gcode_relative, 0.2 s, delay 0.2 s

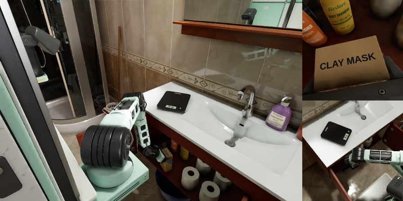R 697 61 490, 71 -21 -67, -28 -96 0, 79. Camera 76 -490 1426, 56 65 -51, 75 -66 -1

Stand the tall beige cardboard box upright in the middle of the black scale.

G91 G1 X0.1 Y0.0 Z6.5 A0.0 B0.0 C0.0 S76.3
